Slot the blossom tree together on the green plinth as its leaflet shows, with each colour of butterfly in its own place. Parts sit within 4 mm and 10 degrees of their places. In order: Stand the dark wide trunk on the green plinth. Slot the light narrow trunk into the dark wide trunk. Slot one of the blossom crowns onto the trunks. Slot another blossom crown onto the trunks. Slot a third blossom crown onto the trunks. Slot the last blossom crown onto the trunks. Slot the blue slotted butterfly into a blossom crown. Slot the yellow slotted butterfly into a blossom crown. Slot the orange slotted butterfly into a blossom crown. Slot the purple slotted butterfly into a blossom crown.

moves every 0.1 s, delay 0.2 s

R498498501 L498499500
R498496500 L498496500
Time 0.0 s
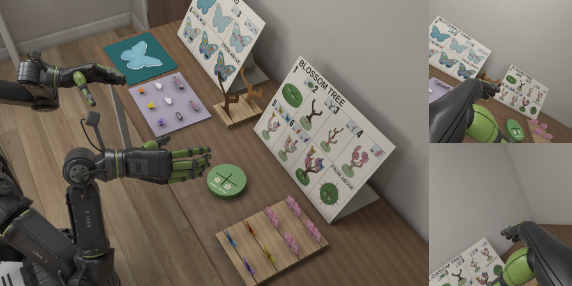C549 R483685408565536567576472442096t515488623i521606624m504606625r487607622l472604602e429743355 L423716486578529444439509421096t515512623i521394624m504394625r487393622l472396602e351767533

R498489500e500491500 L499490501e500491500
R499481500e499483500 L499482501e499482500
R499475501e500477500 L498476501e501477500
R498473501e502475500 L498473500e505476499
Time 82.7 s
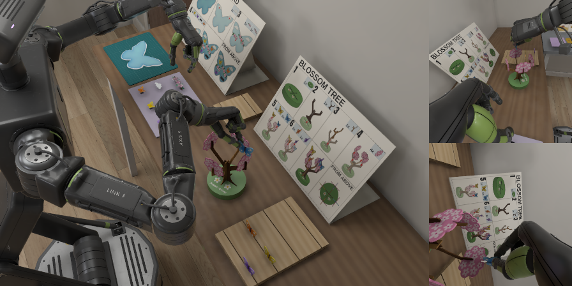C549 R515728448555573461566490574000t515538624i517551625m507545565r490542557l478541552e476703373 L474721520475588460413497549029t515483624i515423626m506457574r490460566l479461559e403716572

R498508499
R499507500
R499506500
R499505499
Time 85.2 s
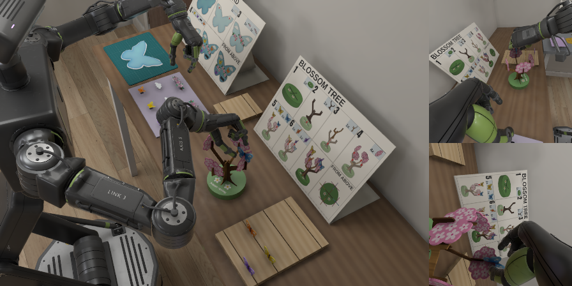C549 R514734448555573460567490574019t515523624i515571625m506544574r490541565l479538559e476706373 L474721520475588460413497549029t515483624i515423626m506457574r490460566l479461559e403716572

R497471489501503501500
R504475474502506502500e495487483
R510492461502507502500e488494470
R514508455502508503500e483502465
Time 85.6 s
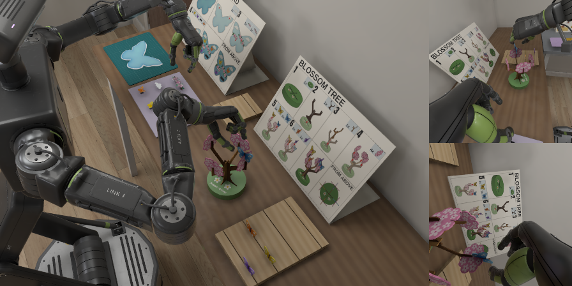C549 R514724444552575459570490570019t515523624i515571625m506544574r490541566l478538559e475701371 L474721521475588460413497549029t515483624i515423626m506457574r490460566l479461559e403716572

R515516455503508503500e480505465
R515521457503507502500e478505466
R514524458503507502500
R513524459502507502500
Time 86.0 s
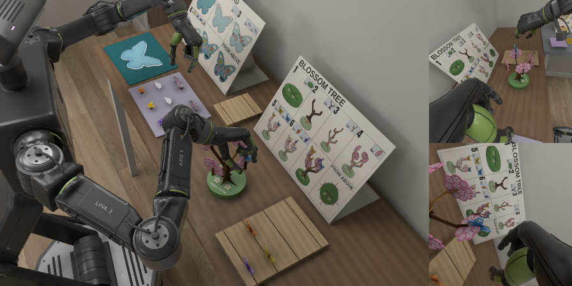C549 R520731424544578456578490561019t515523624i515571625m506544574r490541566l478538560e467703355 L474721520475588460413497549029t515483624i515423626m506457574r490460566l479461559e403716572

R513526460502507502500
R511531464503507502500
R509537470503507503500
R508540477502507502500
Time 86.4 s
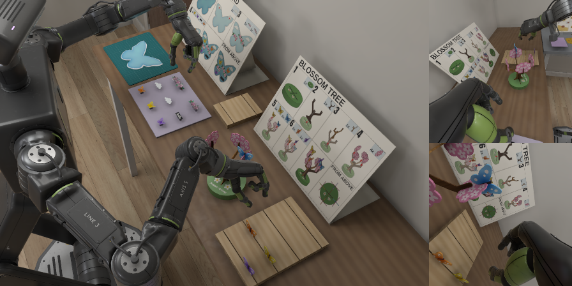C549 R526744407536582455585491552019t515523624i515571625m506544574r490541566l478538560e458705345 L474721520475588460413497549029t515483624i515423626m506457574r490460566l479461559e403716572

R507540482502506502500
R505534486502505501500
R503524490
R501513495
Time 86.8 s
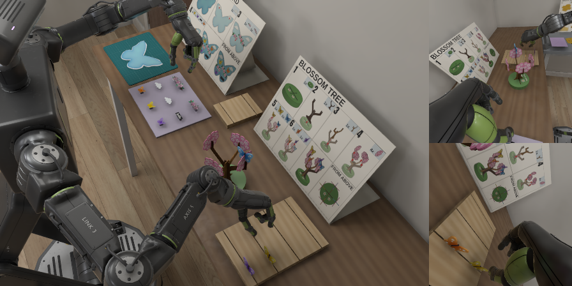C549 R529761398529584454590492543019t515523624i515571625m506544574r490541566l478538560e455710343 L474721520475588460413497549029t515483624i515423626m506457574r490460566l479461559e403716572

R500504498500500500500
hold
hold
hold
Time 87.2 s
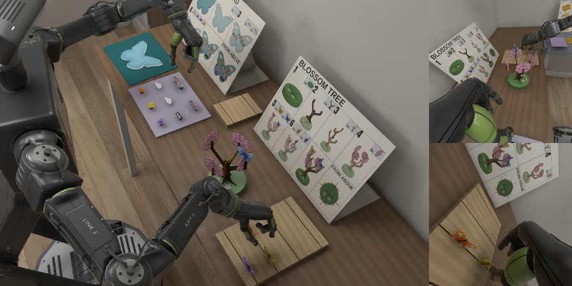C549 R530765396529584455590492543019t515523624i515571625m506544574r490541566l478538560e454711343 L474721520475588460413497549029t515483624i515423626m506457574r490460566l479461559e403716572

hold
hold
R499498501
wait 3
R500503498t500504500i500495500
R501508496
R502512495t500504500i500495500
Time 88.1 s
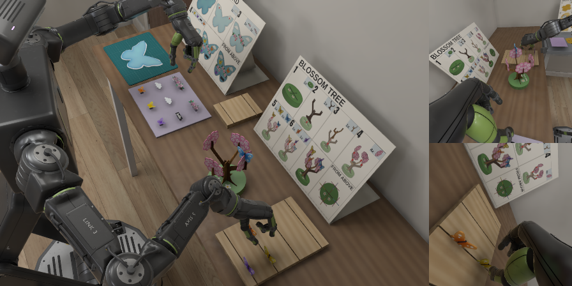C549 R530765396529584455590492543018t515524624i515570625m506544574r490541566l478538560e454711343 L474721520475588460413497549029t515483624i515423626m506457574r490460566l479461559e403716572

R503513494t500504500i500495500
R503512495i500495500e501500501
R502510496t499504500i500494500
R500505498t500504500i501494500
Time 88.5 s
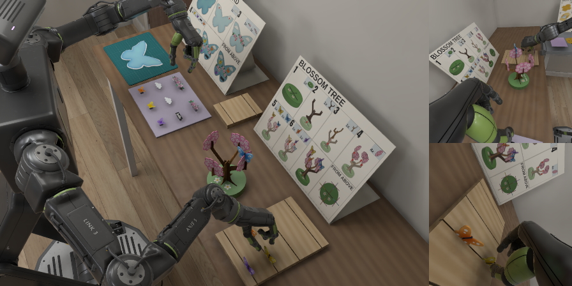C549 R532772393529584455590492543009t515529624i515563626m506544574r490541566l478538560e454712343 L474721520475588460413497549029t515483624i515423626m506457574r490460566l479461559e403716572

Rt500504500i501494500
Rt500504500i501494500
R499498500t500504500i501494500
Rt500504500i501494500
